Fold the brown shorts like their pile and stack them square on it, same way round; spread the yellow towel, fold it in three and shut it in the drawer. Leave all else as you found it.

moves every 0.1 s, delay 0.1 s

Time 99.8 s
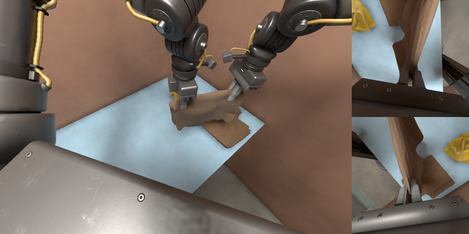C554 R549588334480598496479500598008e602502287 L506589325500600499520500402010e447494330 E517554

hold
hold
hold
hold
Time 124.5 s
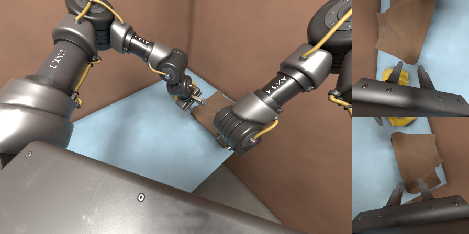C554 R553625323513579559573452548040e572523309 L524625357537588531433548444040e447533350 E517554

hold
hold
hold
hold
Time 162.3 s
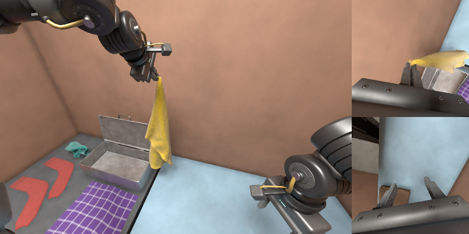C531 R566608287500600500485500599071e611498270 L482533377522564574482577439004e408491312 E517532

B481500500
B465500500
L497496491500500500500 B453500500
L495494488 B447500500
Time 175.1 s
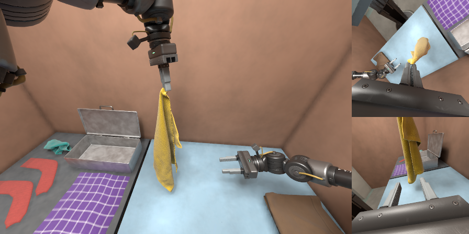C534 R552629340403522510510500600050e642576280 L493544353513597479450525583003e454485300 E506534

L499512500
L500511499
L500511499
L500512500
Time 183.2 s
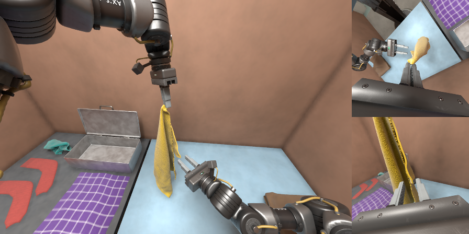C534 R507618342442512581581500558028e611616286 L493560353513597479450525583003e447490306 E506534

R490503513
R491501511
R493501509
R495501507500500500496
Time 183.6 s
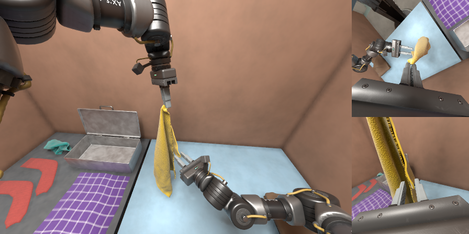C534 R503619347442512581581500558024e608614291 L493560353513597479450525583003e447490306 E506534

R497501505
hold
hold
R500499499
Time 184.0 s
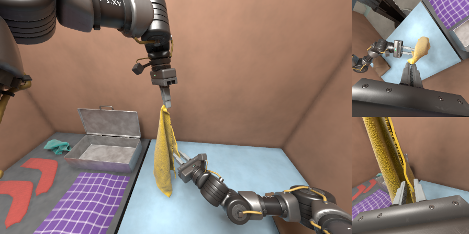C534 R501620350442512581581500558020e606614292 L493560353513597479450525583003e447490306 E506534

R500499500500500500480
hold
R500500500
hold
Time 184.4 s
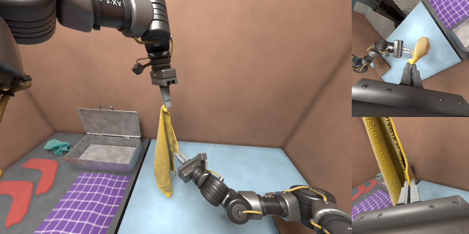C534 R501619350442512581581500558003e606613293 L493560353513597479450525583003e447490306 E506534

hold
hold
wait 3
R503499500500499498500 L500499501501502501500
R508498500499499496500 L500500501501505501500
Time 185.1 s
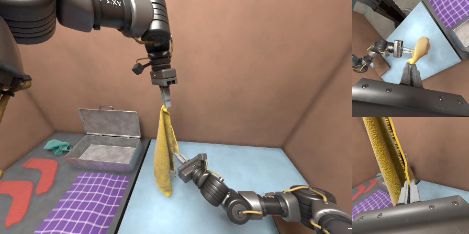C534 R501619350442512581581500558003e606614293 L493560353513597479450525583003e447490306 E506534

R511497500498499495500 L500500501502506501500
R511496500498498495500 L500500501502507501500
R511496501498498494500 L500499501502508501500
R512496501498498493500 L499499501502508501500
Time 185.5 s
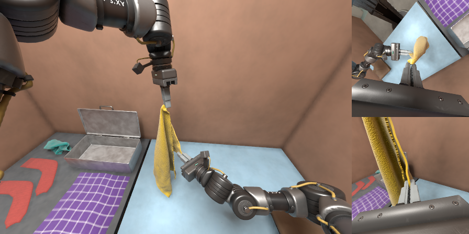C534 R505618350442517579580497560003e611608294 L493560354510597480456522587003e449489305 E506534

R513495501498498493500 L499500502503508501500
R513494501498498493500 L499500502503509501500
R514494501498498493500 L499500502503509501500
R514494501498497492500 L499500502503510501500
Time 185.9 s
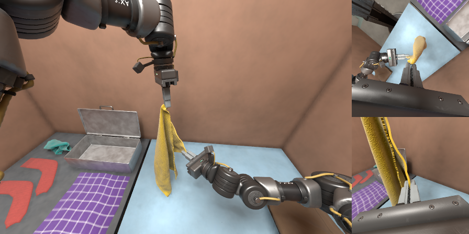C534 R510616350442525577578491562003e618598296 L493560355507598483467519593003e452488304 E506534

R514493501497497492500e514458508 L500500502503511501500
R515492501497497491500e512454508 L500500502503511501500
R515491501497497491500e511455506 L499500503503511501500
R515491502497497491500e507456505 L499500503504511501500e505500498
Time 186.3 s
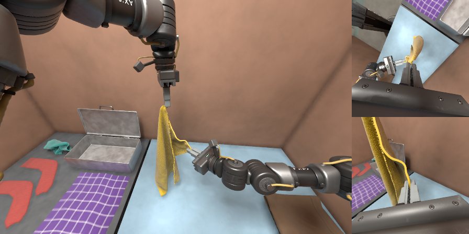C534 R516613351442533574574485565003e623582298 L492560356503599486481514597003e454487302 E506534

R515490502497498490500e504456505 L499500502504512501500
R515490502497497490500e502455504 L499500502504512502500e505500499
R515489502497497490500 L499500503504513502500
R515489502497497490500 L500500503504513501500
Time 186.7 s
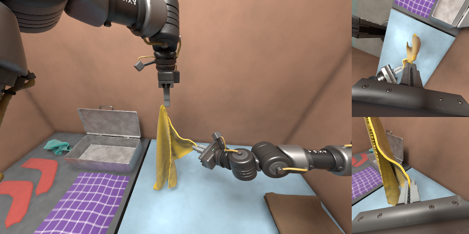C534 R522610352444543571570478568003e626565300 L492560357499600491497509600003e456487301 E506534

R515488502497497489500 L499499503504513501500e502500499
R514487502497497489500 L498500502504513502500
R513487502496497489500 L499500503504514502500e501501501
R513486503496497489500 L499500503504514502500
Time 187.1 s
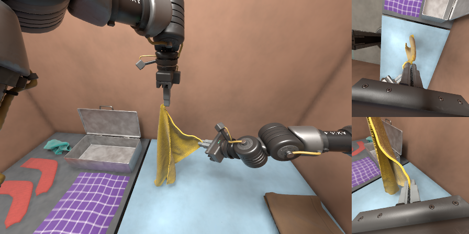C534 R528605353448554567563471572003e626549300 L492560358496600497515504599003e457487300 E506534

R513486503497497489500 L499500503504513501500e498500502
R513485503497497489500 L499500503504513501500
R513484502497497489500 L499500503504514501500e496501502
R512484502497497489500 L499500503504514502500
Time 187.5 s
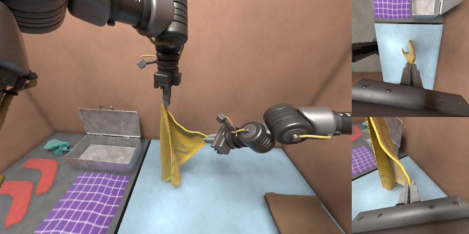C534 R534599354455564562555466576003e624536298 L492560360494600504534499594003e456487300 E506534

R512484503497497489500 L499500503504514502500e495501503
R511484503496497489500 L499500503504514502500
R511484503497497489500 L499500503504514501500e491501504
R510484503497497490500 L499500503504513501500
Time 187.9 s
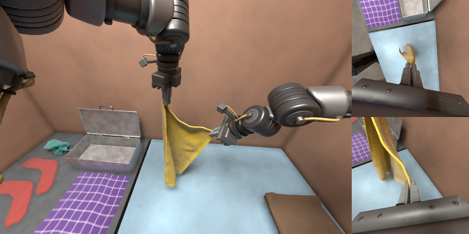C534 R539593355463574557546462580003e621525297 L491561361493599510552495585003e454487301 E506534

R510482503497497490500 L499500503504513501500
R508482503497497490500 L499500503504513502500
R508483503497497490500 L499500502504513501500
R508483503497497490500 L499500502504512501500
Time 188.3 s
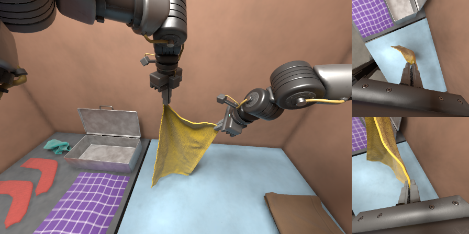C534 R543586356471581552537460583003e617516295 L491561362494598517568491573003e452486301 E506534

R507483503497498490500e484478497 L499499503504512501500
R506483503497498490500e484478496 L499499503503512501500
R506483502498497491500 L499500502503511501500
R505483502498497492500 L499500502503511501500
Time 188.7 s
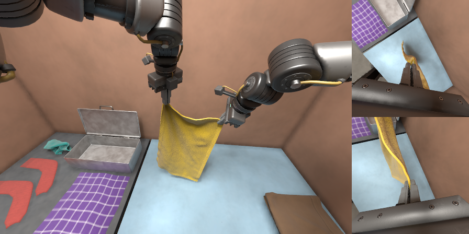C534 R546579357481586547529459586003e611508294 L491561364496597523579489560003e449484300 E506534

R506484503498498492500 L500500502503511501500
R505484503497498492500 L500500502503510501500
R504485503497498492500 L499500502503509501500
R503485502498498492500 L499500502503509501500
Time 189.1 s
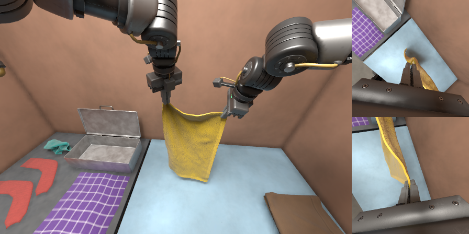C534 R548572359489589544521459589003e605502293 L491561365498596527588488547003e446483299 E506534

R502486502498498493500 L499499502503509501500
R501486502498498494500 L500500502503508501500
R502487502498498494500 L500500502503508501500
R502487502499498494500 L500500501502507501500
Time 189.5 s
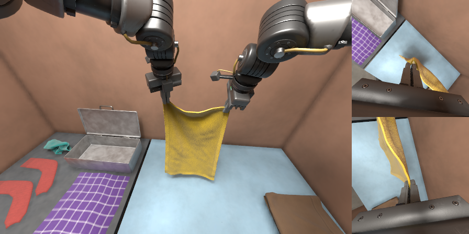C534 R549566359497591541515460590003e599497292 L491561366501595531593488535003e444483298 E506534

R502488502499498494500 L500500501502507501500
R500489501499499495500 L500500501501506500500
R500494500 L499500501501504500500
hold
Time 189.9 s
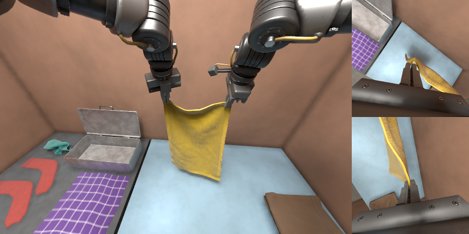C534 R550561360503592539510461592003e593494292 L491561366503594534596488525003e443482298 E506534

hold
hold
hold
hold
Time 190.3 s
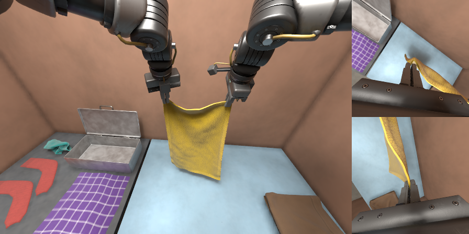C534 R550561360504592539510461592003e592493291 L490561366503594534596488524003e442482298 E506534

R499499500 L500499499
hold
L500499499
L500500499
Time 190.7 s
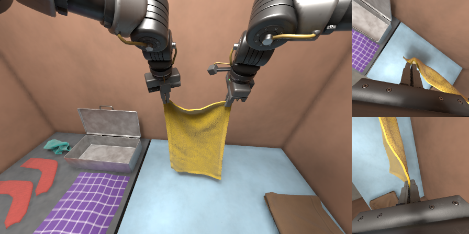C534 R550561360504592539510461592003e592493291 L491561366503594534596488524003e442482298 E506534

hold
hold
hold
hold
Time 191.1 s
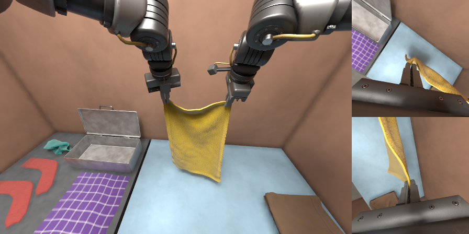C534 R550561360504592539510461592003e592493291 L490561366503594534596488524003e442482298 E506534

hold
hold
hold
hold
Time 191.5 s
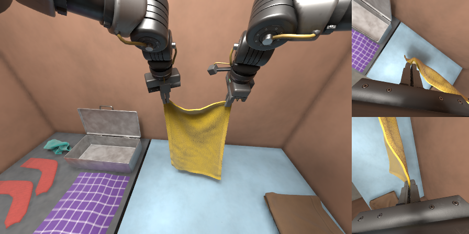C534 R550561360504592539510461592003e592493291 L490561366503594534596488524003e442482298 E506534

hold
hold
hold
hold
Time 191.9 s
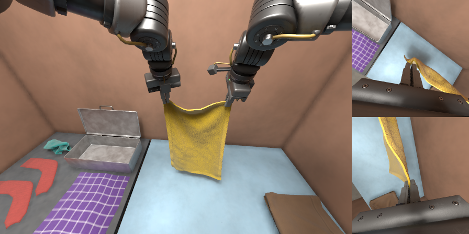C534 R550561360504592539510461592003e592493291 L490561366503594534596488524003e442482298 E506534

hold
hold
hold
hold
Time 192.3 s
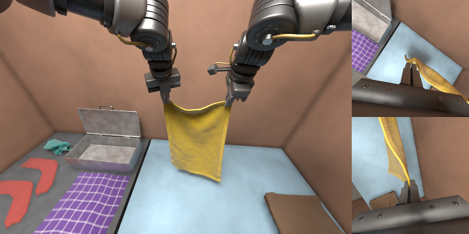C534 R550561360504592539510461592003e592493291 L490561366503594534596488524003e442482298 E506534

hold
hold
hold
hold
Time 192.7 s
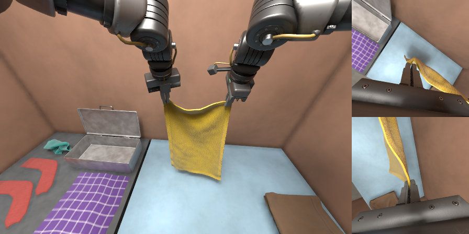C534 R550561360504592539510461592003e592493291 L490561366503594534596488524003e442482298 E506534

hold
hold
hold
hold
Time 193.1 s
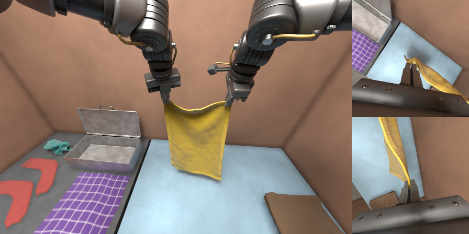C534 R550561360504592539510461592003e592493291 L490561366503594534596488524003e442482298 E506534

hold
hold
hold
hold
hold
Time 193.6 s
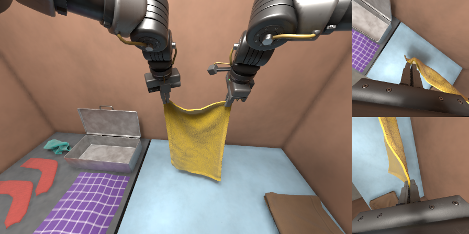C534 R550561360504592539510461592003e592493291 L490561366503594534596488524003e442482298 E506534

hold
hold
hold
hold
